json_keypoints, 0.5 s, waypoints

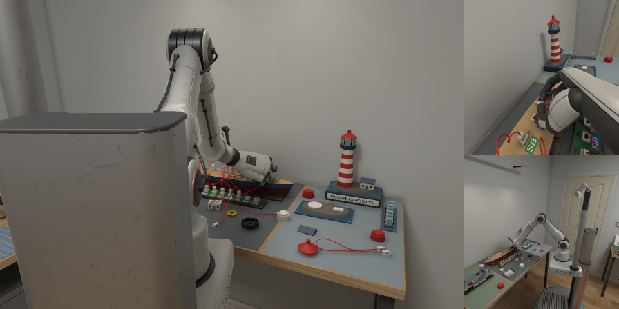R 752 -162 68, 69 -12 -72, -14 -99 3, 0, tips 24 55 154, 30 78 157, 9 64 89, -14 61 79, -31 60 72. Base. Camera -491 -192 534, 95 11 -29, 11 -99 -2
{"arm": {"points": [669.9, -148.4, 153.7, 753.9, -152.5, 67.5, 751.0, -172.3, 68.0], "thumb": [24.1, 54.6, 153.7], "index": [29.5, 78.3, 157.4], "middle": [9.4, 63.9, 88.6], "ring": [-14.3, 60.9, 79.3], "little": [-31.4, 59.5, 72.1]}, "base": [0.0, 0.0, 0.000]}

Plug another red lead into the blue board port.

{"arm": {"points": [687.5, -170.5, 156.0, 761.4, -155.2, 62.1, 762.9, -175.1, 62.2], "thumb": [28.7, 79.7, 139.6], "index": [31.2, 53.5, 140.1], "middle": [9.4, 63.8, 88.9], "ring": [-14.4, 60.9, 79.4], "little": [-30.9, 59.4, 71.6]}, "base": [0.0, 0.1, 0.001]}
